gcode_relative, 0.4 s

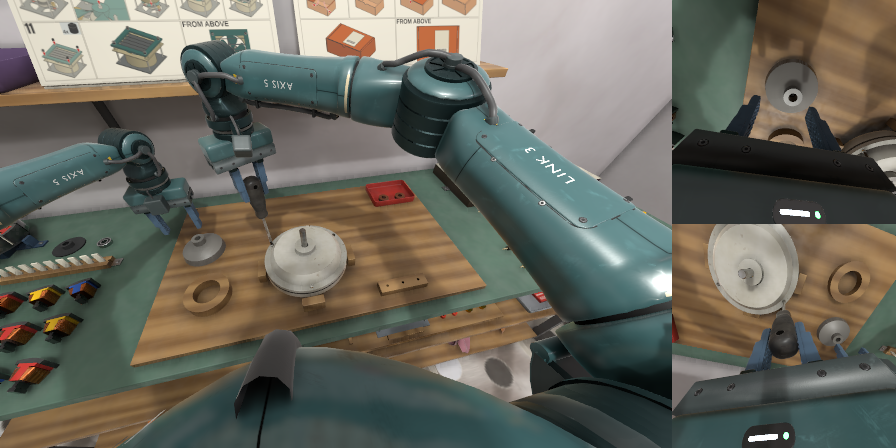R 511 64 244, 1 -1 -100, -47 88 -1, 31. L 583 273 120, 1 0 -100, 9 -100 0, 64. Base. Camera 109 -18 518, 70 -16 -70, -22 -98 0

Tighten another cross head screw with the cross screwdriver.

T1 G91 G1 X2.1 Y0.2 Z-0.1 A0.0 B0.0 C-48.9 S21.6
